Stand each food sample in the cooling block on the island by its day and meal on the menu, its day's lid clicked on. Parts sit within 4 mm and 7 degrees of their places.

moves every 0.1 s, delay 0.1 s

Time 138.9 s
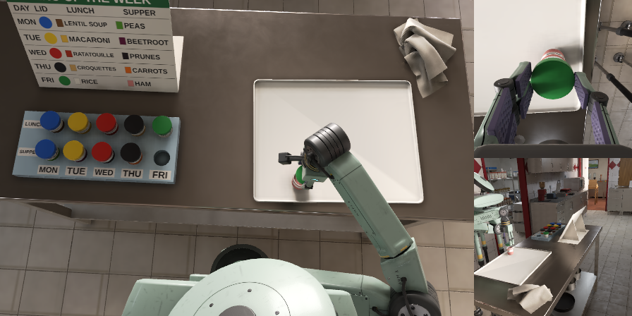C574 R541753313500600500490500400052e584713236

R496517500
R497518500
R498514500
R500512500
R500512500
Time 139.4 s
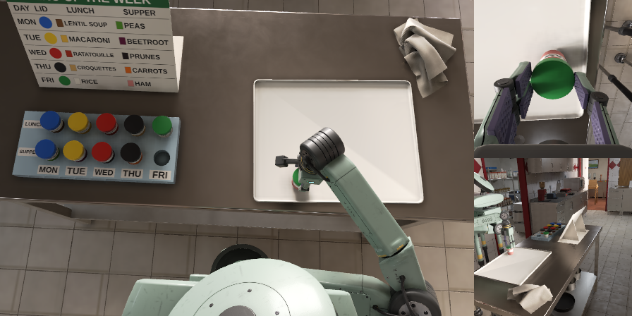C574 R540762313500600500490500400052e585716236

R500512500
R500513500
R500513500
R500511500
R500505500
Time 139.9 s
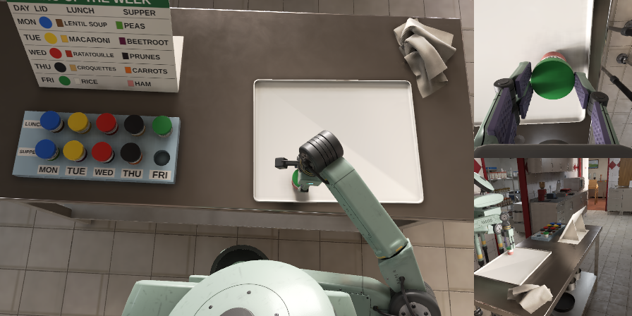C574 R540762313500600501490501400052e585717235

R500498500
R500491500
R500485500
R500489500
R500496500
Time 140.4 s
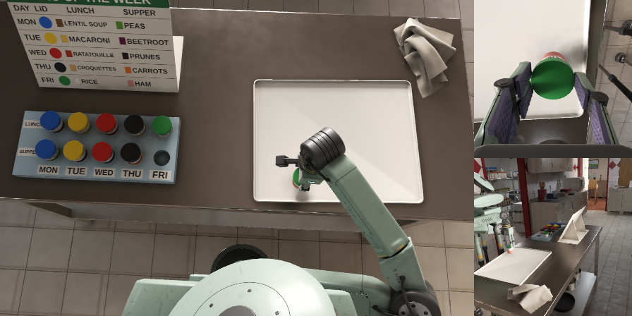C574 R540758313500600500490500400052e585715236

R500499500
hold
R498498500
R490493503
R480487507
R467486512500499500500e494477529
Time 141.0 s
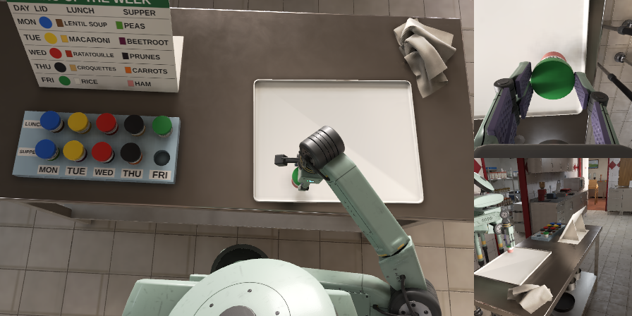C574 R537756314500600500490500400052e584712240

R457489514500498500500e491473537
R452492515e490477543
R450494514500499501500e492490551
R449496513500499501500e490495555
R450498511500498501500e487500557
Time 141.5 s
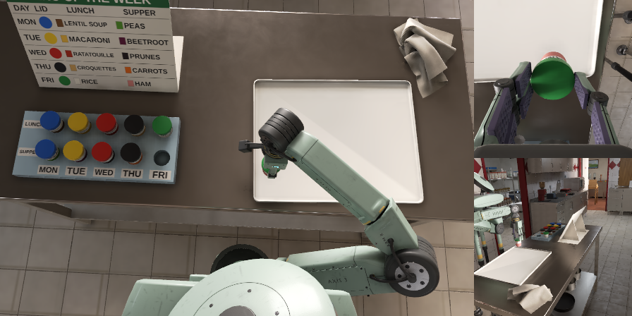C574 R511751322500600500493500400052e579702264

R449498510e484505561
R449499510e479504559
R449499508500499500500e474502556
R449500506500498500500e469502553
R449500506501498501500e466505551
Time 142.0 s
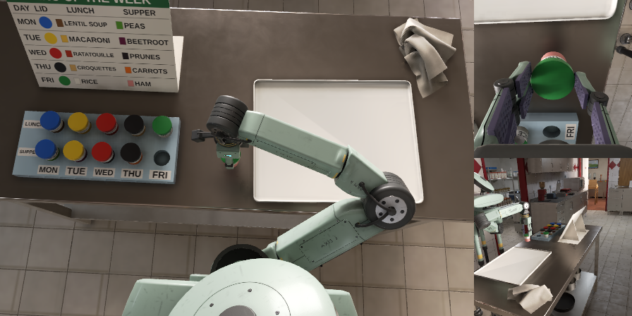C574 R487751327501600499495499400052e567703296

R448500505e462504547
R449500503500499501500e459499540
R449499502e457504539
R450499501501498501500e456504535
R453500500
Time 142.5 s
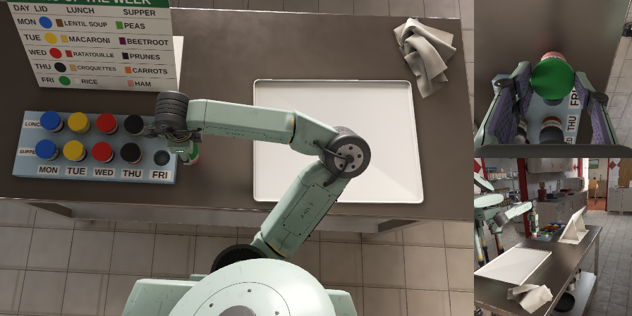C574 R459750329500600499497499400052e545705319

R462500499
R474500499500499500500
R486500500
hold
hold
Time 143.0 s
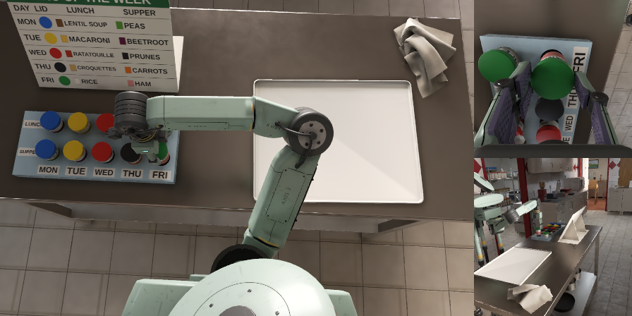C574 R444751329501600500500500400052e533702324

hold
hold
R500506501
R499512501
R499513501
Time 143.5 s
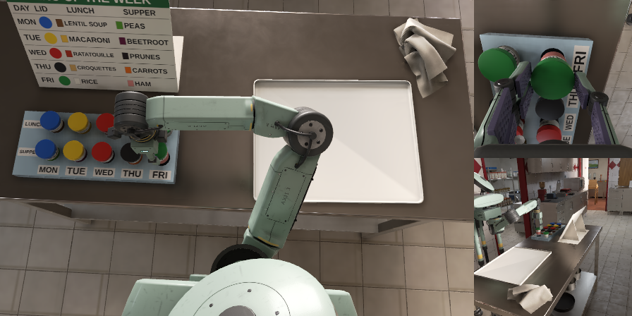C574 R444752330500600500499500400052e533703324

R499511500
R500511499
R500512500
R500511500
R500508500
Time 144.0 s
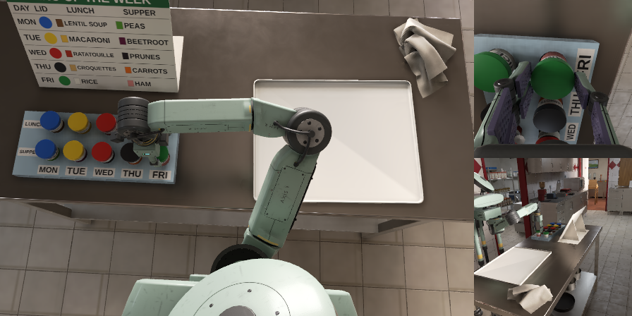C574 R444759330500600500499500400052e534706325

R500504500
hold
hold
R500502500500500500514
hold
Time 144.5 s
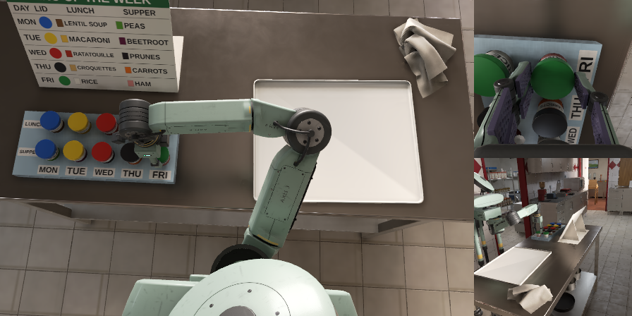C574 R444761330500600500500500400056e534706326

hold
hold
hold
hold
R502492500
R505479501
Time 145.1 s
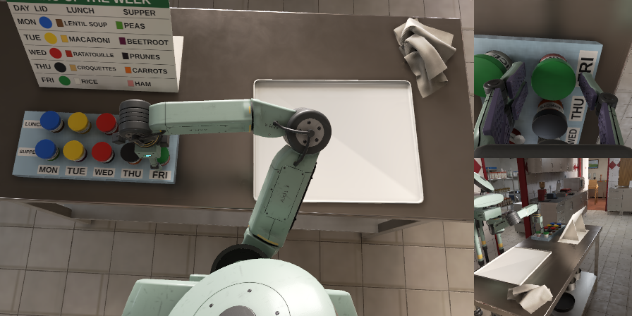C574 R444761330500600500500500400066e534706325

R513467502
R525462502
R536464503
R544471505
R550478506
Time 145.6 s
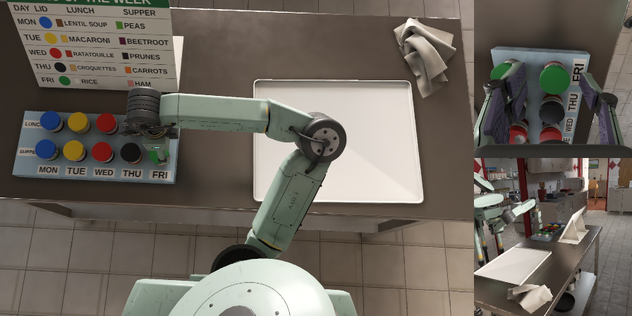C574 R456743331500600500500500400066e545702317

R553485505
R553490505
R554492506e536508469
R553495506e534502463
R553496505e532498458
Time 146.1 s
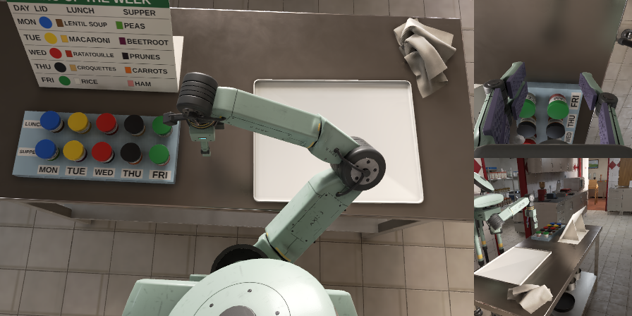C574 R484736333500600500500500400066e565707301

R547498504e525496461
R536499504e518500472
R522500503
hold
R502501500
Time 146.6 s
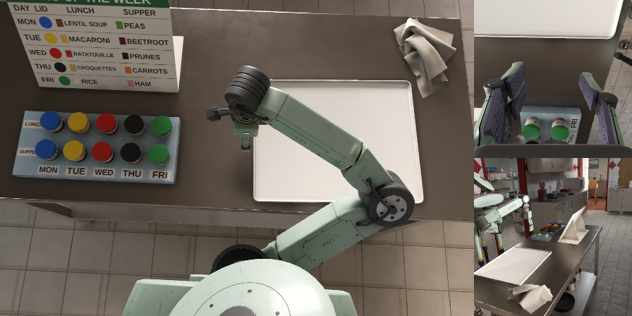C574 R503735335500600500500500400066e573707288

hold
R500500500
hold
hold
hold
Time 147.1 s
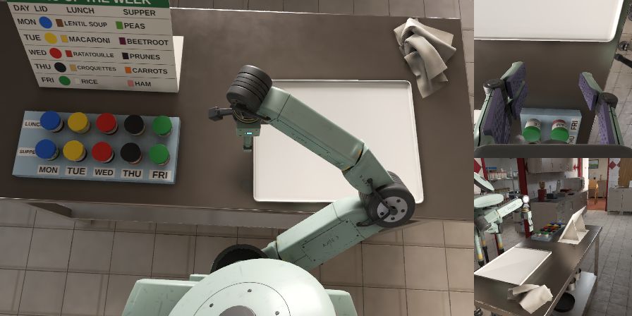C574 R503736335500600500500500400066e573707288

hold
hold
hold
hold
hold
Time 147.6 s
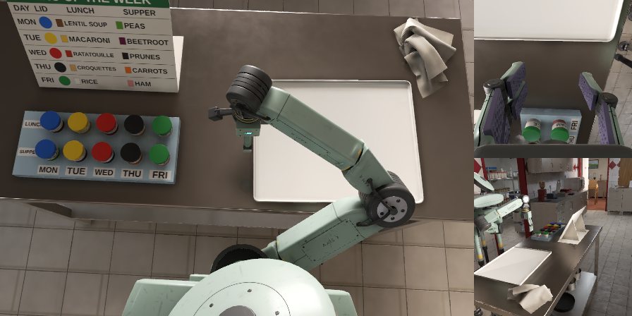C574 R503736335500600500500500400066e573707288

done
